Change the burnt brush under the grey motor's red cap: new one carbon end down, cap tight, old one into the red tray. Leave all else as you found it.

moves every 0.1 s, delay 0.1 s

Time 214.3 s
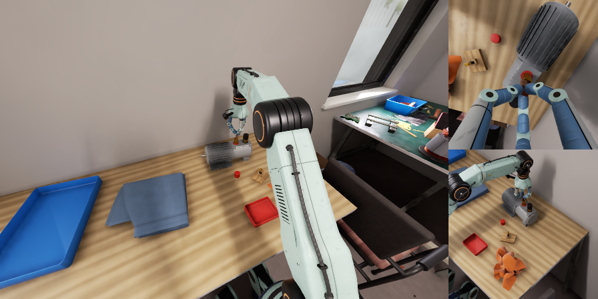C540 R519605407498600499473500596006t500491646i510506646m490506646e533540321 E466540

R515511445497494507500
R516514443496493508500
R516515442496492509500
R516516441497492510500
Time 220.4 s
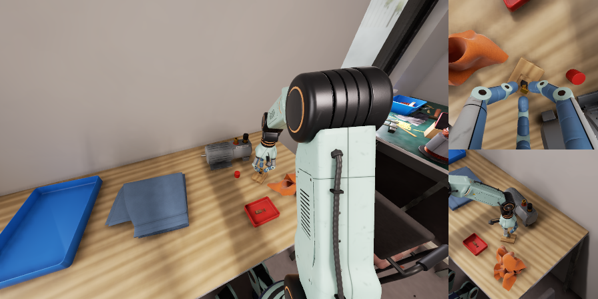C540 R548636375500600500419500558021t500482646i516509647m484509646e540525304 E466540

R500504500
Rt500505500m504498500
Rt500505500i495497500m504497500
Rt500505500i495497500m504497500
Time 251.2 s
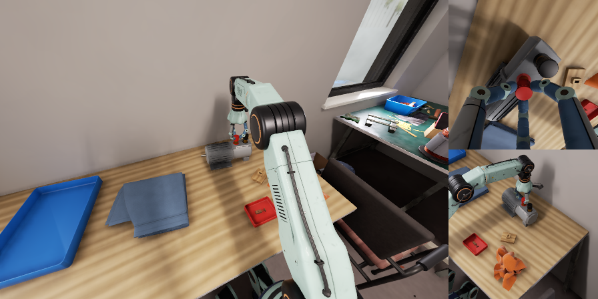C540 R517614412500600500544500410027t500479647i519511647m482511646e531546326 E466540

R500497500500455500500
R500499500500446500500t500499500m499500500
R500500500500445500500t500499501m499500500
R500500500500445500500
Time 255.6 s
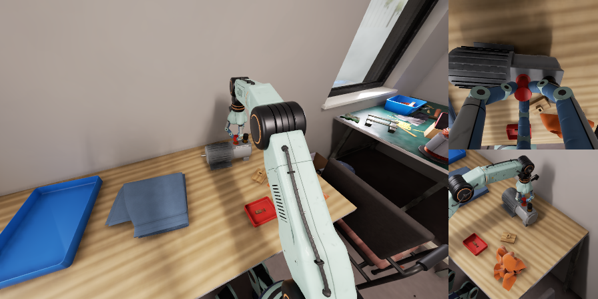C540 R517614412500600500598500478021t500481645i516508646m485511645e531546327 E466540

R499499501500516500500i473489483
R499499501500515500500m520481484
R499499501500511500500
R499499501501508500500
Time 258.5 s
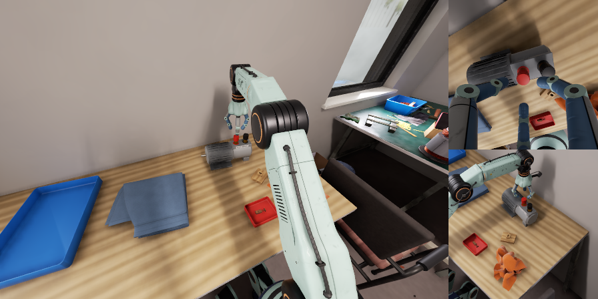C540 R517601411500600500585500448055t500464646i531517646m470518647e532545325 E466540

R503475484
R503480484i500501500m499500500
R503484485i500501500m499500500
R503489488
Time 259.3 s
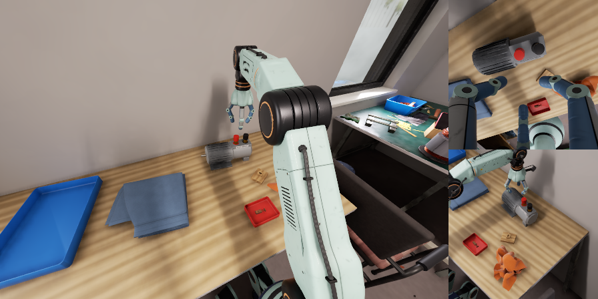C540 R520587401500600500585500448060t500462646i533519646m468519647e533534316 E466540

hold
hold
hold
hold
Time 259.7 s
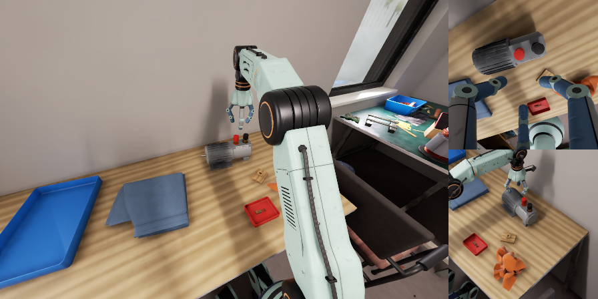C540 R520587401500600500585500448060t500462646i533519646m468519647e533535316 E466540

hold
hold
hold
hold
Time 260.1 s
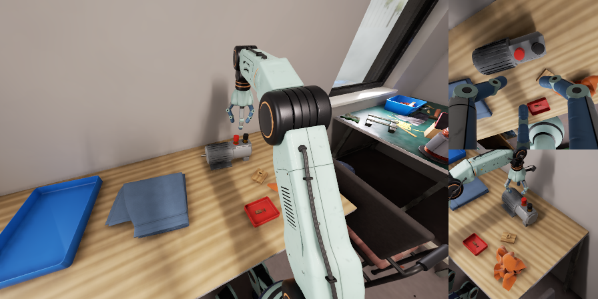C540 R520587401500600500585500448060t500462646i533519646m468519647e533535316 E466540

done
